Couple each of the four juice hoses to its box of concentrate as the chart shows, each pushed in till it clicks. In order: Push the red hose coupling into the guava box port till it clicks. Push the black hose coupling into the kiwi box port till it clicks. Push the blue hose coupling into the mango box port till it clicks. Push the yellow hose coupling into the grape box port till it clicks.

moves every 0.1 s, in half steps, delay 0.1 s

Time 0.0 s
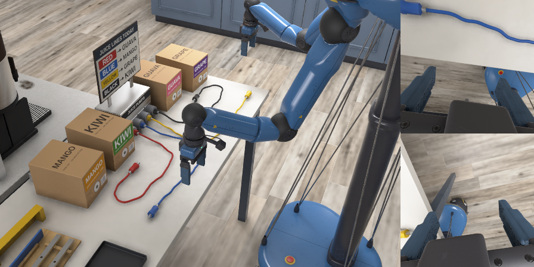C538 R563759744500600500546500589094e618716687 L499759526500600500546500589094e572725547

hold
B502501497
B508505490
B516509481
B522513472
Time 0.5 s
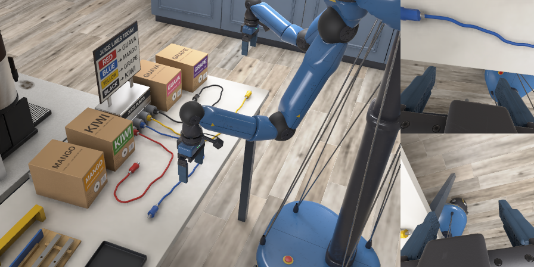C538 R564758745500600500548500588094e617716688 L496758528500600500548500588094e570725547

B527515466
B530517463
B529517464
L502498501 B526515466
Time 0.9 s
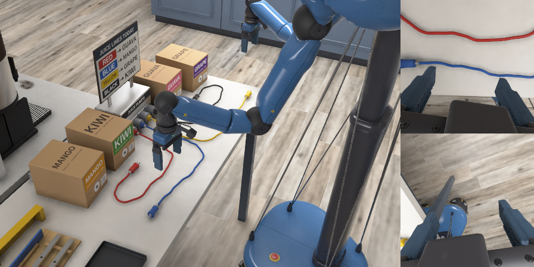C538 R565759753500600500557500582094e613716690 L475759544500600500557500582094e552725555

B522512472
B516509480
B508505489
hold
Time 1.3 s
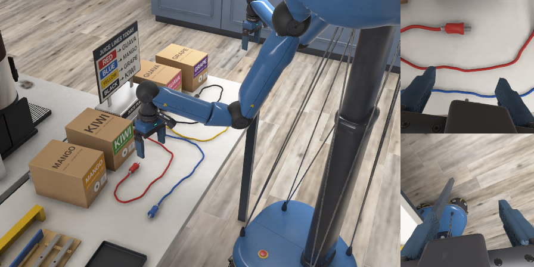C538 R568759758500600500563500578094e610716692 L461759557500600500563500578094e538725563

hold
hold
hold
hold
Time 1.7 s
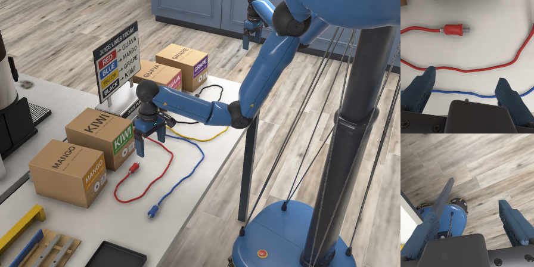C538 R569759758500600500563500578094e610716692 L462759557500600500563500578094e537725563

L497502501500502500462
L493502501503514504500
L489504499506528505500
L484506496508540506500
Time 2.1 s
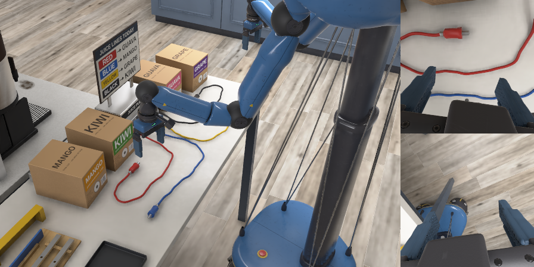C538 R568759758500600500563500578094e610716692 L460759558498600502569500573094e537725563

L475508497509548509500
L470514498512552508500
L469518500513552506500
L470520498513552506500
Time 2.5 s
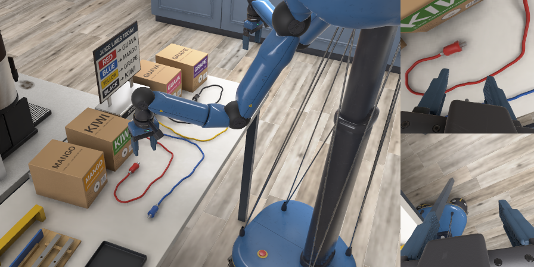C538 R568759758500600500563500578094e610716692 L455762557496599511591499543056e535724561

L470520497513552504500
L474524498514552503500
L477526497514552503500
L480528499513552500500
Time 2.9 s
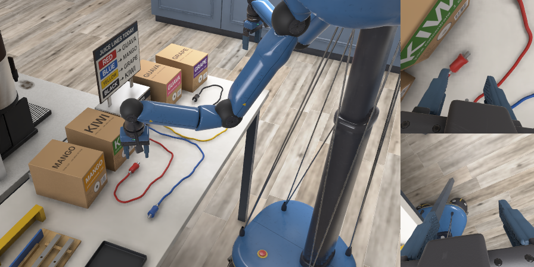C538 R568759758500600500563500578094e610716692 L449767557500597523600499504056e528721558

L485526499513550500500
L491522500512542499500
L496514500507532499500
L498506499503516499500
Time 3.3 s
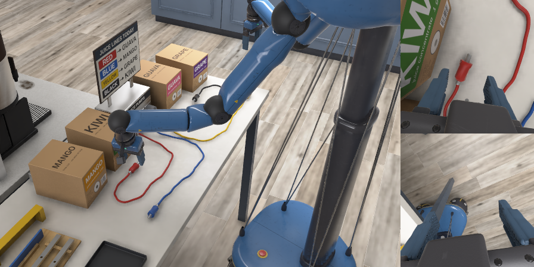C538 R568759758500600500563500578094e610716692 L446773557510595530595500469056e519715555

L500500500500504500500
L502498501
hold
L500502500500502500500
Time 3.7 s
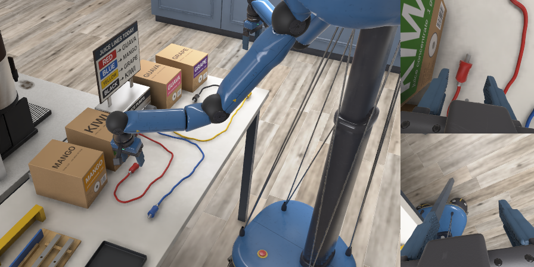C538 R568759758500600500563500578094e610716692 L446773557512595530594500465056e517714555

L500518500500514500500
L500534500500524500500
L500542500500518500500
L501540498
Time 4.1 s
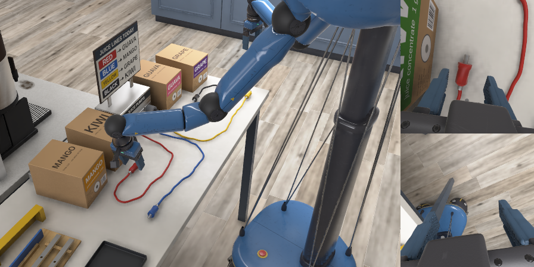C538 R568759758500600500563500578094e610716692 L446779557515595529589500454056e515712555

L501532498
L501522498500500500500
L500510500
hold
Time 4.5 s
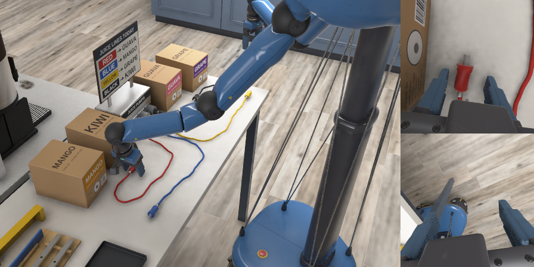C538 R568759758500600500563500578094e610716692 L446785557516594529588500453056e513711555

hold
L500500500500500500460
L500500500500500500460
L500500500500500500460
L500500500500500500460
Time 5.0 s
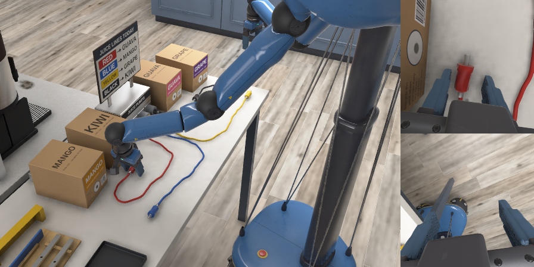C538 R568759758500600500563500578094e610716692 L446785557516595529588500453042e513711555

L503500499500500500465
hold
hold
L500500500
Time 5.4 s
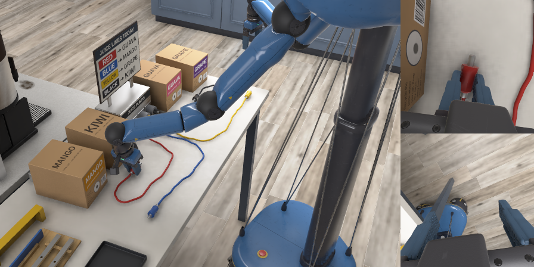C538 R568759758500600500563500578094e610716692 L446785557516595529588500453022e513711555

L500490500
L500472500
L504454506500494500500
L508444520500484500500
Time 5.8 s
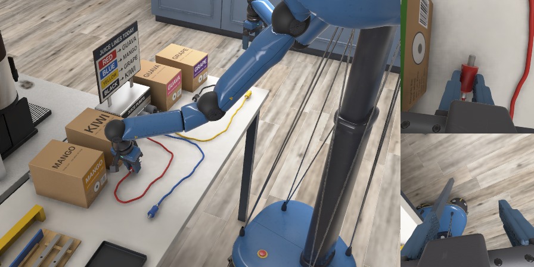C538 R568759758500600500563500578094e610716692 L446781557515595529589500453022e514711555

L516442539500474500500
L528446561500464500500
L541456585501460498500
L548470602501458498500
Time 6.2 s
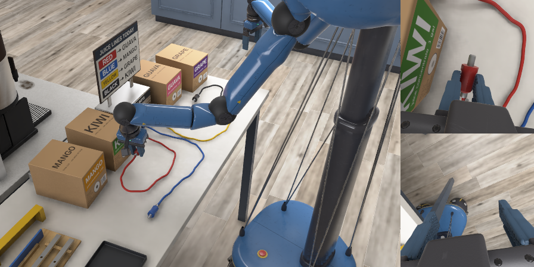C538 R568759758500600500563500578094e610716692 L450769567508595531597500475022e523718559

L552480611501458498500
L554484612503458499500
L554488612502458501500
L554492612500458500500
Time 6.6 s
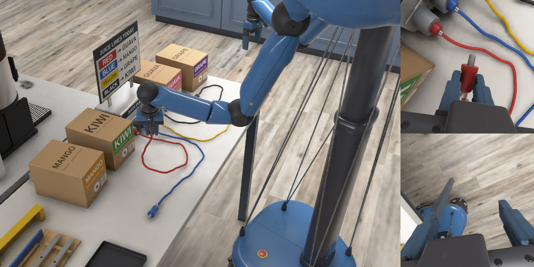C538 R568759758500600500563500578094e610716692 L462765591498595532600500506022e539726567

L554496612501458498500
L553500609503460499500
L553504609502460501500
L553506609500458500500
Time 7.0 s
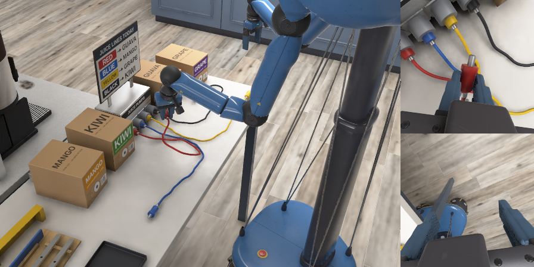C538 R568759758500600500563500578094e610716692 L473764616488595529593500537022e551729572

L553508609501458498500
L553512609503458499500
L550520605503458499500
L544528600501458498500
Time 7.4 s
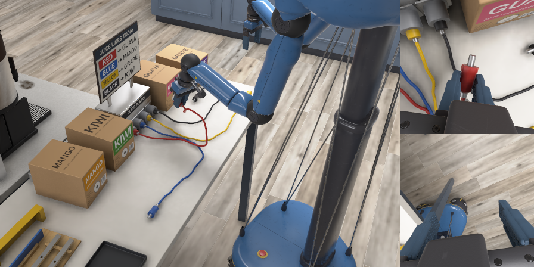C538 R568759758500600500563500578094e610716692 L485767640479595523576500565022e557730576

L535534587501458498500
L526540573502458501500
L517538555502464501500
L509528536501470498500
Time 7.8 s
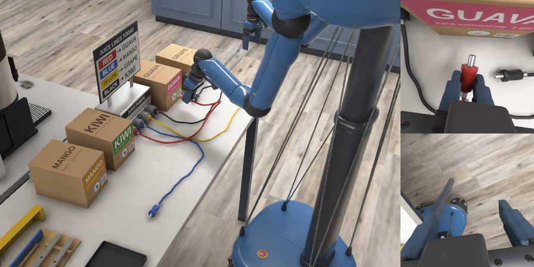C538 R568759758500600500563500578094e610716692 L492775658473595516552500585022e556728584

L505518518501480498500
hold
L500500500
hold
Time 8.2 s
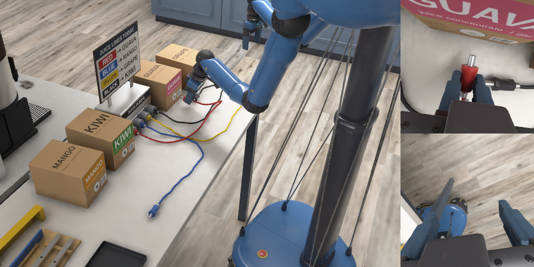C538 R568759758500600500563500578094e610716692 L493778662472595513542500591022e554727588

hold
hold
L486500502500498500500
L473500505500496500500
L471498505
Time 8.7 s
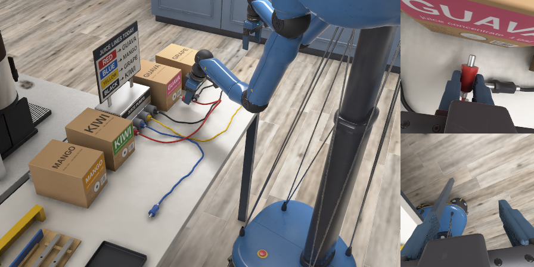C538 R568759758500600500563500578094e610716692 L491778662472595513541500591022e554727589

L477498506
L484500505
L490500502
L494500504
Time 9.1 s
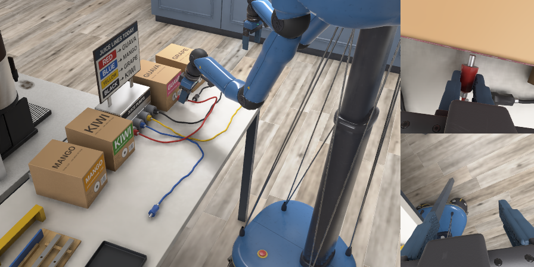C538 R568759758500600500563500578094e610716692 L486778663472595512540500592022e550725592

L493498505
L489498504
L487498505
L486498506
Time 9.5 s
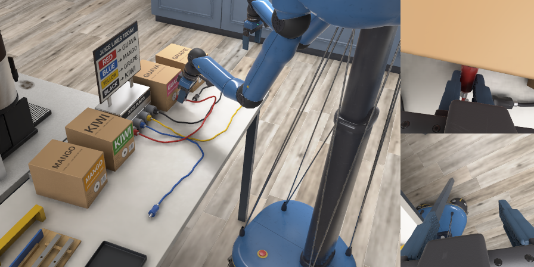C538 R568759758500600500563500578094e610716692 L485778664473595512541500591022e549725593

L482498509
L480498508
L478498509
L474500512
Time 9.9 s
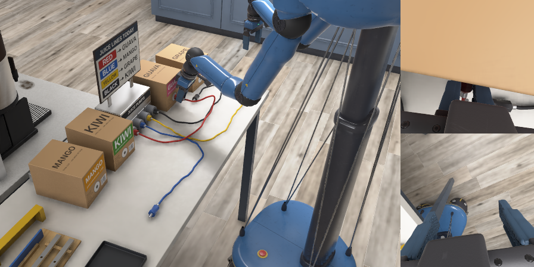C538 R569758758500600500563500578094e610716692 L484778665474596512541500591022e547724595

L471500513
L477500511
hold
hold
L486500506
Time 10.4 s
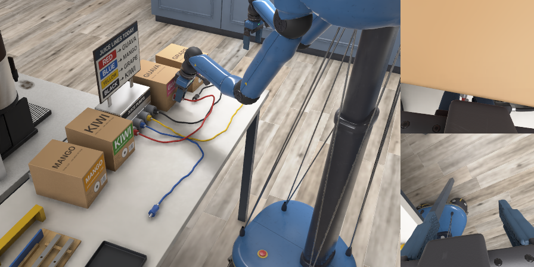C538 R569758758500600500563500578094e610716692 L483778665474596511541500591022e546723596

L495500502
L498500499
L501500498
L501500498
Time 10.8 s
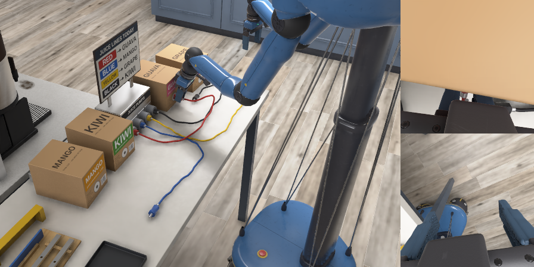C538 R568759758500600500563500578094e610716692 L483778665473596512541500591022e547724595

hold
hold
hold
L504500497500498500540
